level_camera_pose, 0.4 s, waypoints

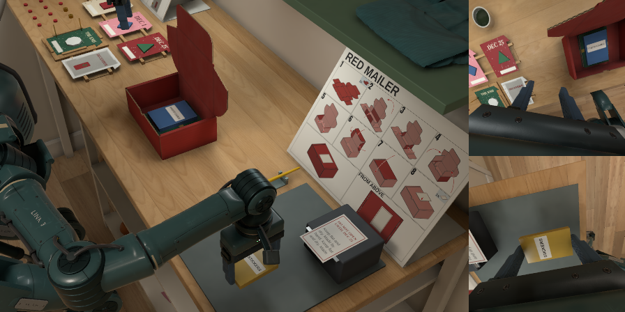R 36 884 635, 1 100 1, -83 1 -55, 89. L -282 737 1315, 7 100 4, -2 4 -100, 50. Base. Camera 965, 0 68 73, 100 0 0
R509721409501600501417501445089 L429684579507600504498504400050 B500500500

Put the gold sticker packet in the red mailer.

R500716437500600500450500413087
